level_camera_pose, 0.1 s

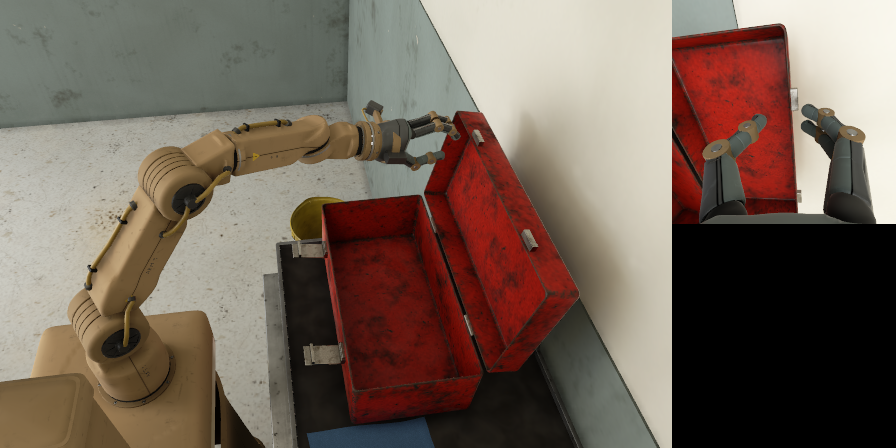R 177 557 690, 93 24 26, 25 -97 0, 35, tips 0 -25 122, 10 24 123, -10 24 123. Camera 886, 0 74 68, 100 0 0
R544639422593524526525403500035t500500500i500500500m500500500

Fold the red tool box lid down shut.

R548639424594521527520402505036t500499500
